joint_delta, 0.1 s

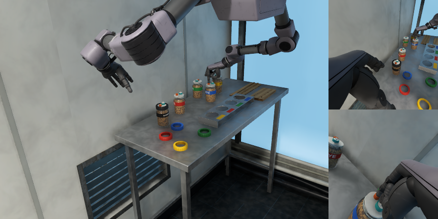R joints -16 28 96 59 -32 -36, 420 -361 134, 24 15 -96, 90 32 28, 0, tips 21 44 80, 20 48 125, 5 43 74, -11 40 66, -27 37 59. L joints -15 64 116 100 -61 -18, 352 330 321, -32 -38 -87, -77 64 0, 96, tips 15 12 123, 26 -105 124, 5 -106 125, -16 -106 122, -40 -102 103. Torso joints 742. Base. Camera -521 1059 687, 63 -67 -39, -75 -66 -7

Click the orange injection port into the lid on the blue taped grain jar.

R497492488507503482500t500501500i500499500m500500500r500499501l500500500 L496507501505506498500t500500500 B500500500
